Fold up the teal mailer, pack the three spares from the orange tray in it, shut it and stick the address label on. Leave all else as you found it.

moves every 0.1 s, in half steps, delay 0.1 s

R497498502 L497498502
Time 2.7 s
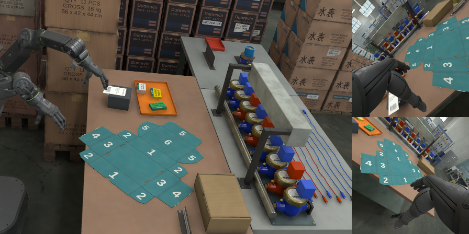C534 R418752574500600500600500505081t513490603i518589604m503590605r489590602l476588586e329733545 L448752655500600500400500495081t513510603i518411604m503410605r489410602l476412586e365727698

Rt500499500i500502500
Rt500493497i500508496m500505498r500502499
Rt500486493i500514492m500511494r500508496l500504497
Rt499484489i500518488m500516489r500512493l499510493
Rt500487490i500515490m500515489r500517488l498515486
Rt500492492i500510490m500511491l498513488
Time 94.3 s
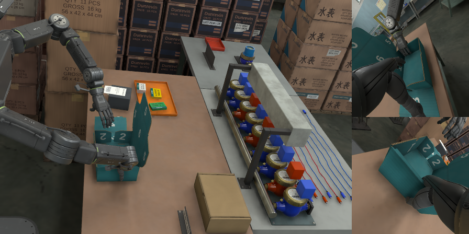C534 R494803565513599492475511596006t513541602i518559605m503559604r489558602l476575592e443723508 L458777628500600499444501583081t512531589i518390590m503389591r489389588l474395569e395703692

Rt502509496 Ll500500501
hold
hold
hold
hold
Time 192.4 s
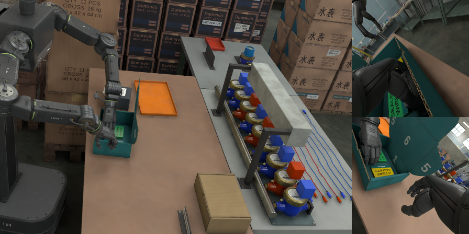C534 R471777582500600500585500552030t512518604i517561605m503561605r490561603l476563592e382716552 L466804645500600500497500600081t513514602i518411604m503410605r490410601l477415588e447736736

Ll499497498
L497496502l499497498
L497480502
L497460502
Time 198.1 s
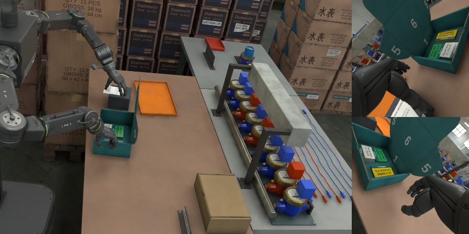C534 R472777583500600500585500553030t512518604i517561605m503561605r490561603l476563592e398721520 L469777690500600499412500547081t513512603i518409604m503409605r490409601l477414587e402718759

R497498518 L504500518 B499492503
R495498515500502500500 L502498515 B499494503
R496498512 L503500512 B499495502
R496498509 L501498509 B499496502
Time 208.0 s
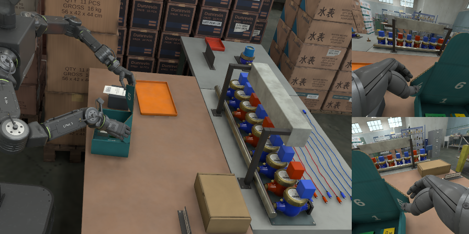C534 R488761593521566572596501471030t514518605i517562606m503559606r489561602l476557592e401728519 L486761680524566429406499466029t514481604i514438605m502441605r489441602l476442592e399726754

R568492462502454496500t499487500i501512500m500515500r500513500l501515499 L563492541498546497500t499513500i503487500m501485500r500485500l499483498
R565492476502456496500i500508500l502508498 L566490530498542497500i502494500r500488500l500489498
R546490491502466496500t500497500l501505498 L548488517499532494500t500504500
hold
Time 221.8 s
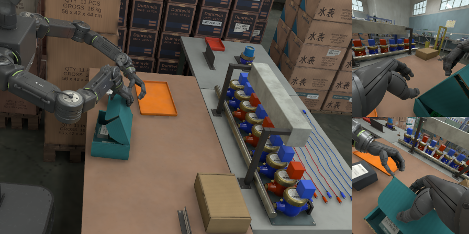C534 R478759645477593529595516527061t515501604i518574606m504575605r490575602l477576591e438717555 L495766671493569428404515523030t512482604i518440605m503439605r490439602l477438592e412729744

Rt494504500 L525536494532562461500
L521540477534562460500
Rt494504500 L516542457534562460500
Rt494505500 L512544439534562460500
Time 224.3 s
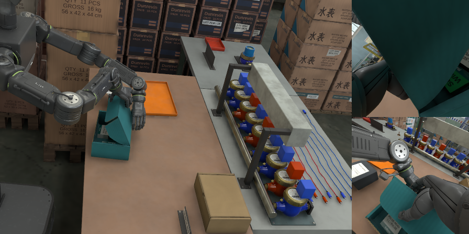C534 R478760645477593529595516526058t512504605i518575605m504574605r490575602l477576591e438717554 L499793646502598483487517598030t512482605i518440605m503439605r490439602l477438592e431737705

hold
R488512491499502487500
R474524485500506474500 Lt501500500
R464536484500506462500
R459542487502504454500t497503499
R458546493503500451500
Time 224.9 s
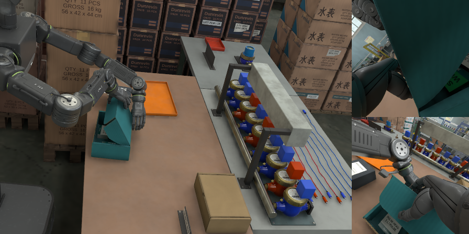C534 R475763644487595529597506524057t513504605i518574605m504574605r490575602l477576591e436719552 L499793646502598483487517598030t512482604i518440605m503439605r490439602l477438592e431737705

R460548496503500451500m499500500
R463550497503498451500 Li499500501
R466552498503500451500t496503500e471566492
R471552499502500454500m500500501 Lt501501500
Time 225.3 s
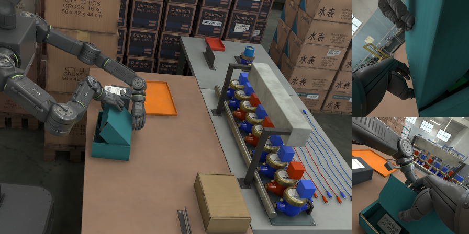C534 R470769643511595530595481524058t513503604i518574605m503574605r490575602l477576591e432728549 L499793646502598483487517598030t512482604i518439605m503439605r490439602l477438592e431737705

R474548500503500456500t496504501i500500501
R477544500503498458500
R477538500501498464500
R478526499501498486500t497506500i500500499
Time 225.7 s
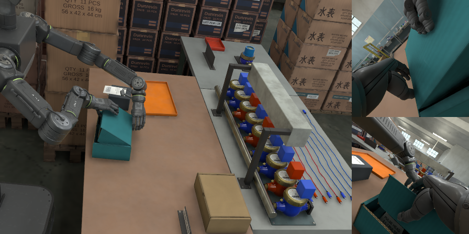C534 R467777643533589531588460523060t512502604i518574606m503575606r490575602l477576591e428738548 L499793646502598483487517598031t512482604i517439606m503439605r490439602l477438592e431737705

R479514501500500512500t497506500 L498494504
R482506502499500533500m500499499e512478500 L503468528500504500500t501500500i501500499
R482504502498500543500t498506500m500497499e519466500 L510440558500506500500
R482506502498498546500 L507422592
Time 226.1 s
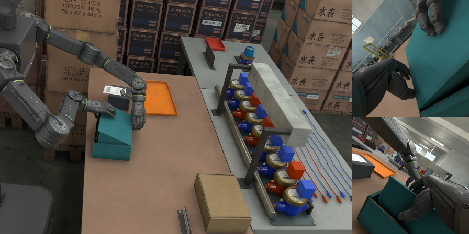C534 R464780642533589531588459523061t511503605i518576605m503578606r490576602l477576591e426740548 L499792646502599483487517598031t513483604i517440606m503439605r490439602l477438592e431737706

R484510501498498543500i500498500m501494499 L500420615
R487518501498500534500t501504500m501493500r500498500 L489422627499500498500
R488522500499500524500t501502500m500493500r500497500 L478430629496496498500e463476600
R489524502499500514500t502499500m500494500 L459440617490484492500t499500500e436486624
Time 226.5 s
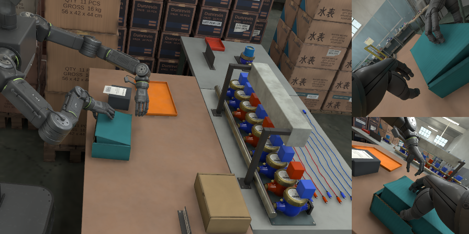C534 R461782642512594531595480524055t510508605i518574605m504577605r490576602l477576591e428736548 L500780662502598483489517598031t513483604i518440605m503439605r490439602l477438592e430731717

R493524500t502496500m500495500 L439452603484472486500e406498640
R494518499 L442468569484474486500e412504613
Rt501497500m500498500 L458482538488482491500
Rm499500500
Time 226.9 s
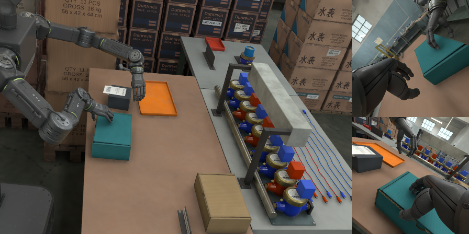C534 R460785643506595531596486524055t512506605i518574605m504571605r490575602l477576591e428737548 L494772679510597478480524595031t512483604i518440605m503439605r490439602l477438592e418730737

Rm500501500 L494498501
hold
Rm500502501
Rm500502501
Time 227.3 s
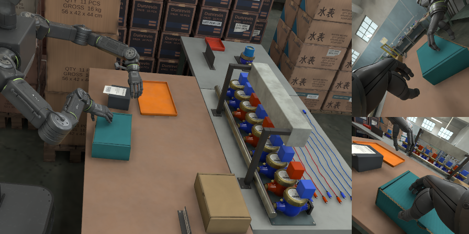C534 R460786643506595531596486524056t513505605i518574605m504572605r490575602l477576591e428737548 L492771680513596475477527593031t512483604i518440605m503439605r490439602l477438592e415730741

R497498499m500502500
R497502499m500503500 L477498509494488494500
R499508498 L445494525484470486500
Rm500501500r499500500 L410492541474454476500
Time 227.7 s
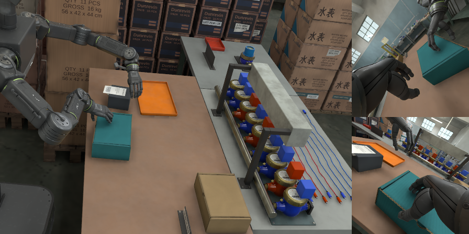C534 R460786643506595531596486524057t513505605i518574605m504575605r490574602l477576591e428737548 L491771681514596474475529592031t512482604i518440605m503439605r490439602l477438592e414731741

R497506499r499501500 L386488552468444471500
L387486549468444471500
Rr499501501 L402488539471450476500
Rm500499500 L419490529473458479500
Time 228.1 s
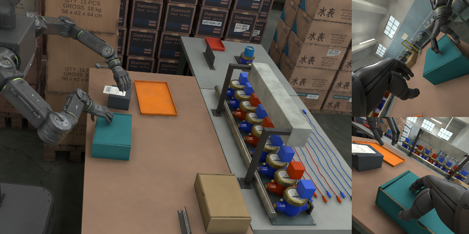C534 R460786643507595530596486524058t513505605i518574605m504575605r489575602l477576591e428737548 L475769688537587467456547576031t512483604i518440605m503439605r490439602l477438592e391730757

L430492524477464481500
L436496523481466484500
L442498524483468484500
L445498525484470486500
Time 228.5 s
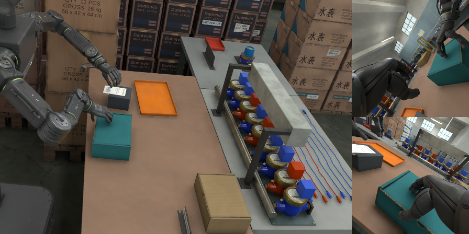C534 R460786643507595530596485524057t513505605i518574605m504575605r490575602l477576591e428737548 L465768692552578465448561560031t512483604i518440605m503439605r490439602l477438592e374727762

L447498528484472486500
L443498533483468484500
L428498554477460479500
Rr499502501 L412500578473450475500e280652335
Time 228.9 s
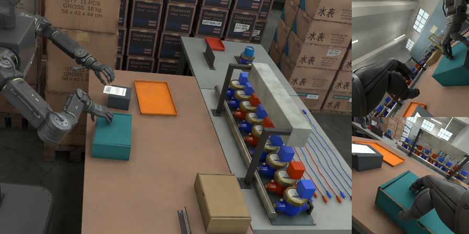C534 R460786643507595530596485524057t513505605i518574605m504575605r490574602l477576591e428737548 L457767696563571467445570545031t512483604i518440605m503439605r490439602l477438592e358735760

L398506605472442473500e273658262
L395510612473442475500e315626238
R499506498r499502500 L420512584481458481500
hold
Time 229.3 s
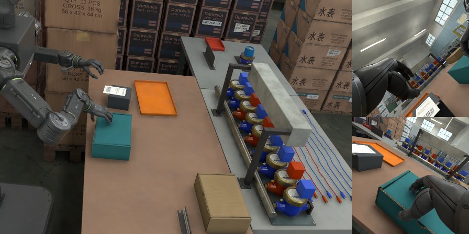C534 R460786643507595530596485524057t513505605i518574605m504575605r489575603l477576591e428737548 L443766710579556476447583518031t512483604i518440605m503439605r490439602l477438592e326758732

hold
hold
hold
hold
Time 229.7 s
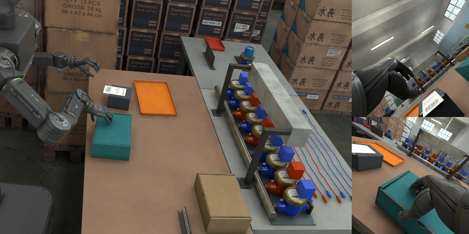C534 R460786643507595530596485524057t513505605i518574605m504574605r489575602l477576591e428738548 L440767715582553480448585512031t512483604i518440605m503439605r490439602l477438592e319763717

R505470492498496501500t500503500i500496500m500497500r500497500l500497500 L504532500500498500500t500497500i500502500m500503500r500503500l500502500
R511438484496488500500t500508500i500490500m500491500r500491500l500491500 L511566498t500495500i500504500m500504500r500504500l500503500
R523422465492472498500t500511500i500487500m500488500r500488500l500489500 L520590497500496500500t500499500i500499500m500499500l500503500
R533434442486456497500t500511500i500489500m500488500r500488500l500492499e495406439 L523594495t501492499i499503500m500501500e542546439
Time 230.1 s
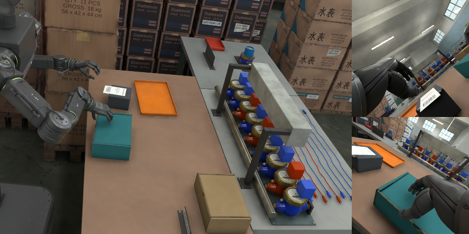C534 R461782641506595529595486527046t513509605i518567605m504568605r489569602l477569593e428735547 L441773715583553481448585512025t512479604i518442605m504442605r490442602l477440592e320765714

R543456424483442496500t500509500i500495500m500495500r500495500l500498499e487398433 L529582494t500499500i500501500e548540459
R551472412480432494500t500503500i500497500m500496500r500495500l500496500 L535568495t500495499i500502500e547532478
R558480403480426494500i500501500m500499500l500497500 L541548498t501489497i500505499m500504499
R561482401479424492500t500505499i500497500m500497500r500498500 L547532499t500499500i500500501m500500501
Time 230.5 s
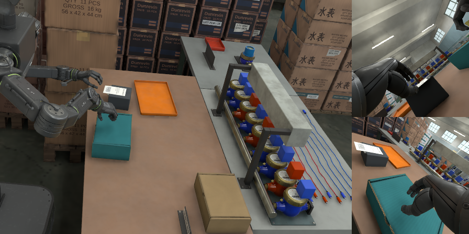C534 R467775630500598520582488556029t513518605i518559605m504560605r489560602l477562592e427721538 L446786714583553482449585511020t513475604i518443605m504443605r490443602l477441592e327772705

R566482398480424491500t500502500i500499500m500499500 L548516501t500505501m500500501
R567482400479426489500t500505499i500498500m500499500 L547508499
R566484401479424489500t500499500i500501500m500501500 L533504501
R558484408480426491500
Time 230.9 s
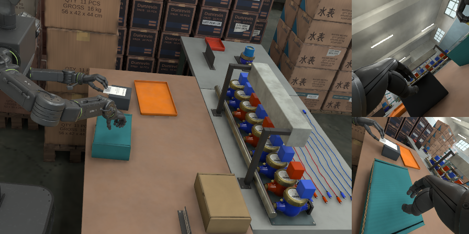C534 R477774613498600507553495585024t513522604i518558605m504558605r489559602l477561592e426707533 L453789714583553482448585511021t513477604i518443606m503443606r490443602l477441592e335775706

R537488435488442496500
hold
hold
R500498496499494498500
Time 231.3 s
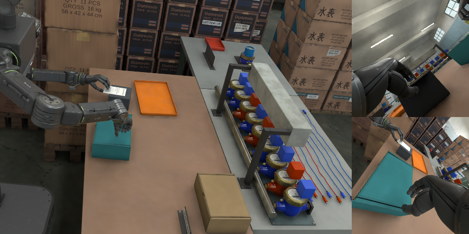C534 R484772603500600500526500596026t513520604i518559605m504559605r489559602l477561592e426709533 L455789714583553482448585511022t513477604i518443606m503443606r490443602l477441592e337776707

hold
hold
hold
Lt500498500i500505499m500504499r500503500l500503500
Lt500496500i500507499m500506499r500505500l500505500
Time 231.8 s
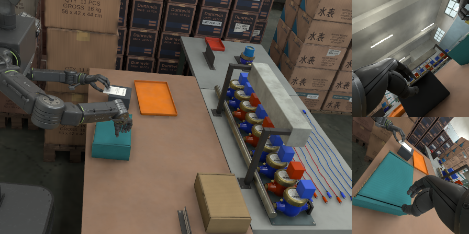C534 R484772603500600500525500597026t513520604i518559605m504559605r489559602l477561592e426709534 L455789714583553482448585511022t513477604i518443606m503443606r490443602l477441592e337776707

Lr500505500l500505500
Lt500496500i500505500m500505500r500505500l500506500
Lt500497500i500504500m500504500r500505500l500506500
Lt500497500i500504500m500504500r500505500l500506500
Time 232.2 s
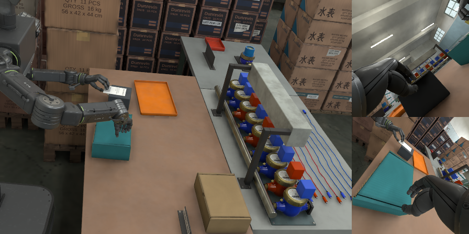C534 R484772603500600500525500597026t513520604i518559605m504559605r489559602l477561592e426709534 L455789714583553482448585511010t513473604i518451605m504450605r490449602l477448592e337776707

Lt500496500i500505500m500504500r500505500l500506500
Lt500496500i500504500m500504500r500505500l500505499
Lt500496500i500502500m500505500r500505500
Lt500496500i500499500m500499500
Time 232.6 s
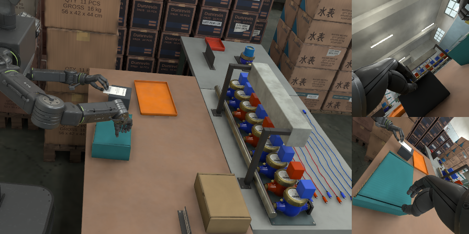C534 R484772603500600500525500597026t513520604i518559605m504559605r489559602l477561592e426709534 L455789714583553482448585511003t513469604i518454606m503454606r490455602l477455592e337776707

Lt500494498i499504499m500502499r500504500l500503500
Lt501488495i499508497m500504498r500502499
L500500500t502483492i499512495m500506497r501504498
Lt502484493r501505498
Lt502486494i500510496r501504498
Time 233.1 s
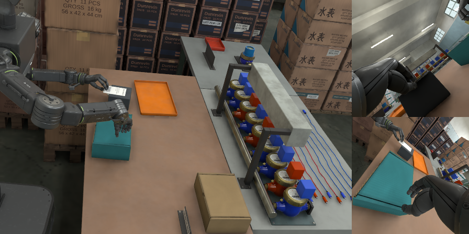C534 R484772603500600500525500597026t513520604i518559605m504559605r489559602l477561592e426709534 L455789714583553482448585512000t513467604i517456605m503454605r489457603l477458591e337776707

hold
hold
hold
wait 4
L497500499
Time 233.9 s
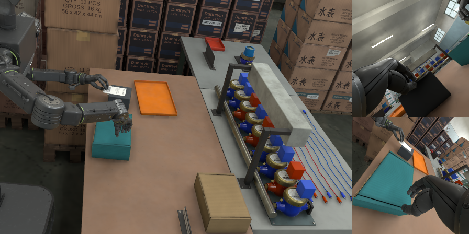C534 R484772603500600500525500597026t513520604i518559605m504559605r489559602l477561592e426709534 L455789714583553482449585512000t513467603i519456605m503455605r490457602l477459591e337776707

L497488499
L494472499
L488452500
L481432500e470470551
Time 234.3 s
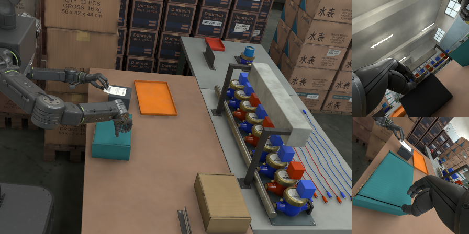C534 R484772603500600500525500597026t513520604i518559605m504559605r489559602l477561592e426709534 L455787714583553482448585511000t514466603i519456605m503456604r490458602l477459591e336776708

R496498500 L476416499e463460565
L474410492t500488496i498510496r500501500l500501500e464452574
L481416474499498498500e471452572
L490428450e486454572
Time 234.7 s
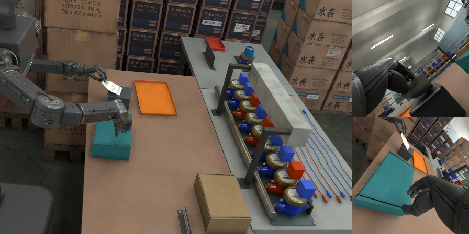C534 R484772603500600500525500597026t513520604i518559605m504559605r489559602l477561592e426709534 L452774714583553483448585511000t514465603i519457605m503456604r490460601l477459591e331770717

L505448417499496498500e513464574
L516466389499494498500e543478574
L523480370499492498500e572496559
L527486361500490500500e589520530
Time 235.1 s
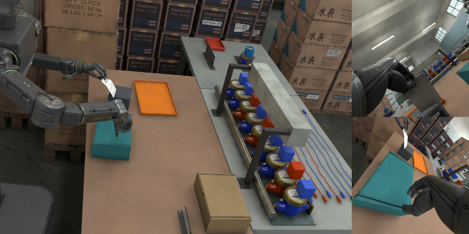C534 R484772603500600500525500597026t513520604i518559605m504559605r489559602l477561592e426709534 L453766701583553484448585510000t513464603i519456605m503456605r490460602l477459591e331764729

L528492358501490502500
L529494357501492502500i498511495m501505498
L530494355501492502500e589568419
L531494352500494500500e584570392
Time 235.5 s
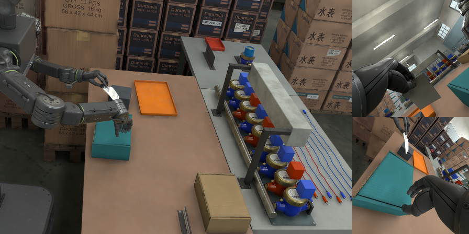C534 R484772603500600500525500597026t513520604i518559605m504559605r489559602l477561592e426709534 L458765680584553490448585506000t513464603i519457605m503456605r490460602l477459591e345769730

L532492351500494500500e576566371
L534490350500494500500e572554362
L534490350500494500500e578540367
L533488348500492500500e595524387
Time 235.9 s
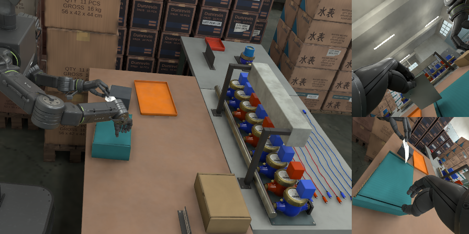C534 R484772603500600500525500597026t513520604i518559605m504559605r489559602l477561592e426709534 L463765658585553494447585504000t513465603i519457605m504456605r490460602l477459591e356779712

L534488350500492500500e601512393
L532488358500492500500e588502392
L522490395
hold
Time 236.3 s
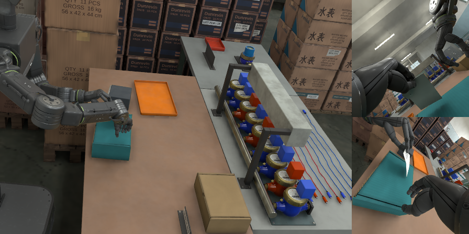C534 R484772603500600500525500597026t513520604i518559605m504559605r489559602l477561592e426709534 L468763635585553498447585501000t513465603i519457605m504456605r490460602l477460591e370782694

L503494475
hold
hold
hold
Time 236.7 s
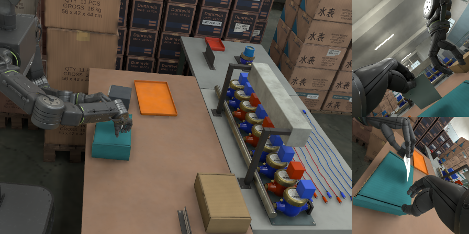C534 R484772603500600500525500597026t513520604i518559605m504559605r489559602l477561592e426709534 L469763630585553498447585501000t513465603i519457605m504456605r490460602l477460591e374782688

hold
hold
hold
L498500504
hold
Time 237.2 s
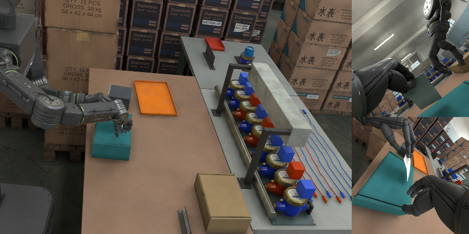C534 R484772602500600500525500597026t513520604i518559605m504559605r489559602l477561592e426709534 L469763630585553498447585501000t513465603i519457605m504456605r490460602l477460591e374782687

hold
hold
L497518502
L494536501500502500500t501489496i497511495m500506497
L490550499
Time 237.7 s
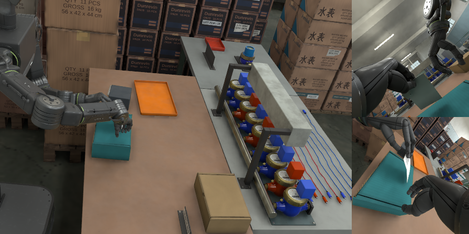C534 R484772602500600500525500597026t513520604i518559605m504559605r489559602l477561592e426709534 L469763630585553498447585501000t513465603i519457605m504456605r490460602l477460591e374782688

R498498508 L486556499
R498500539 L484556501t502489495i502510495m500504497
R497502575 L482554502
R496502604e547492560 L484550501
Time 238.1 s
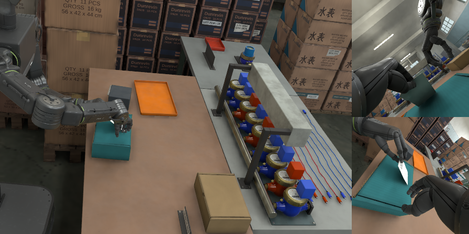C534 R484772604500600500525500597026t513520604i518559605m504559605r489559602l477561592e426709534 L468772630585553498447585502000t513465604i515457605m503457604r490460602l477460591e371782690

R497504617 L485550502
R496502623500502500500 L487546501i498511496
R497508617 L487542501e495496508
R494532586 L491530501
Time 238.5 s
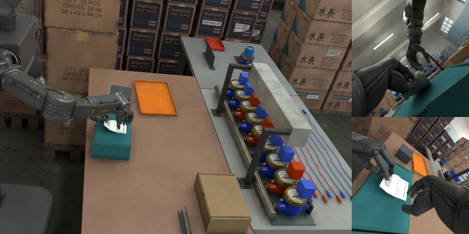C534 R484773620500600500525500597026t513520604i518559605m504559605r489559602l477561592e433708544 L466780630585553497447585502000t514465603i520457605m503457604r490460602l477460591e369783691

R497560551 L494516501
R496576521
R497576507 Lt499487495i496510494m501504498r500502499
R497554502
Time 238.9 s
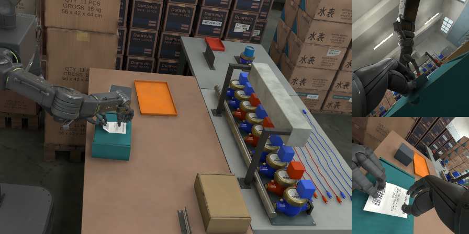C534 R484780631499600500526500597026t513520604i518559605m504559605r489559602l477561592e438711552 L465783630585553497447585502000t514466603i520459605m503457604r490459602l477460591e369783692

hold
R497516499 Lt501488495i499509496m500503499r501504498
hold
hold
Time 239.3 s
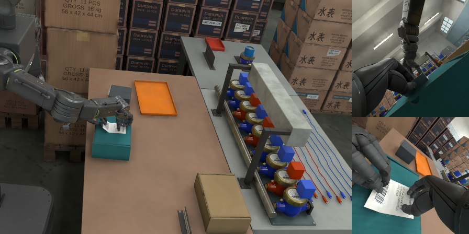C534 R484785631500600501526499597025t513520604i517558605m504558604r489559602l477561592e438715553 L465783630585553497447585502000t513466603i517458604m504457604r489459602l477459592e369782692

Rt500501500 L497496499t501490496i500507497m500502499r500503499
Rt500506499i500499500m500500501 L497492499t500497499i500502499m500501500r500501500
Rt501508498i500497500m500499500 L497490499t500501500i500499500m500499500r500499500l500499500
L497486499t500501500i500498500m500498500r500498500l500498500
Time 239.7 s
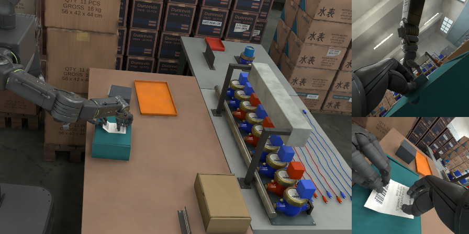C534 R484786631500600501526499597025t513520604i518558605m504558604r489559602l477561592e438715554 L465783630585553497447585502000t512467604i517458605m503458604r489459602l477459592e369783692

L497486499t500501500i500498500m500497500r500497500l500497500
Rt499494502i500502501m500502501 L497486499t500501499i500497500m500497500r500497500l500497500
Rm500503501 L493490500t500504499i500492500m500493500r500493500l499494500
Rm500504502 L485492498t500508500i500489501m500490501r500486500l500486500
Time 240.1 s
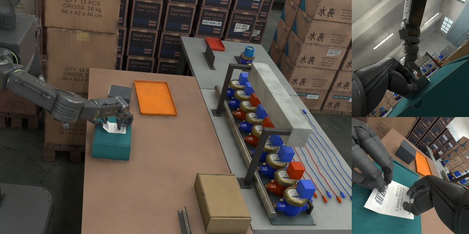C534 R484786632500600501526499597019t513526603i518557605m504556604r489559602l477561592e438715554 L465782630585553497447585502006t512473604i517455604m503454604r489456602l477456592e369783691

Rt499493501i500503501 L466492498t501507499m500491501r500489500
R495508496t499492501i500503501m499504502 L448490499t501504499i501495501r500493500
R495494496i500504501 L435486505501502502500t500502499i501498500m500497500l500496500
R488480496t496494501 L431480514501504506500t500499499l500498500
